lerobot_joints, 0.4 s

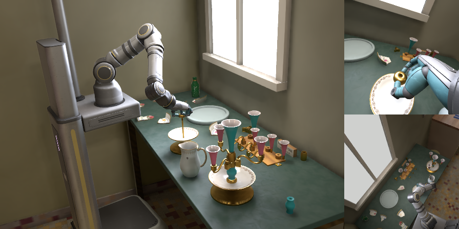R joints 22 54 -63 119 100 84 -96, 281 -303 158, 22 43 -88, 86 -50 -2, 15, tips 15 20 91, 14 57 92, 5 38 53. Torso joints 566. Base. Camera -441 -1538 761, 44 81 -38, 86 -50 -7
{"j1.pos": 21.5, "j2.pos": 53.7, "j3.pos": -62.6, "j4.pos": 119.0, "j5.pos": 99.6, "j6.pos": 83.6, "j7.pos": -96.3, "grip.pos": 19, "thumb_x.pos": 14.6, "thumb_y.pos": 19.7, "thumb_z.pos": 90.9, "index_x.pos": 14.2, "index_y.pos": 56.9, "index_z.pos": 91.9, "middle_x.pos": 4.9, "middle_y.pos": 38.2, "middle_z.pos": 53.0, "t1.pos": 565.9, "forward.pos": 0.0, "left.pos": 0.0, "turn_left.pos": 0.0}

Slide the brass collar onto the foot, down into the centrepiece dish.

{"j1.pos": 23.0, "j2.pos": 55.1, "j3.pos": -60.7, "j4.pos": 118.1, "j5.pos": 100.7, "j6.pos": 83.7, "j7.pos": -96.9, "grip.pos": 1, "thumb_x.pos": 15.3, "thumb_y.pos": 25.7, "thumb_z.pos": 88.1, "index_x.pos": 15.5, "index_y.pos": 48.1, "index_z.pos": 88.9, "middle_x.pos": 5.0, "middle_y.pos": 37.4, "middle_z.pos": 53.7, "t1.pos": 565.9, "forward.pos": -0.1, "left.pos": 0.1, "turn_left.pos": 0.0}
